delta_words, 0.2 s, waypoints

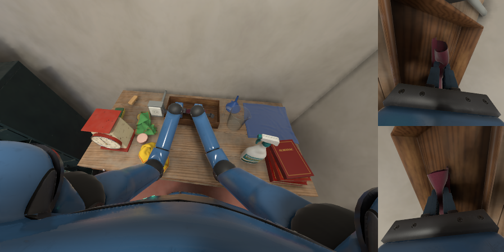R 63 682 579, 8 75 65, -9 66 -75, 15. L -56 683 593, 8 76 65, 9 -66 75, 14. Base. Camera 750, 0 83 56, 100 0 0

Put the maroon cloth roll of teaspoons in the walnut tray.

R right 1 down 6 away 11 tipaway 1 close 3 L right 1 down 7 away 11 tipaway 1 close 3
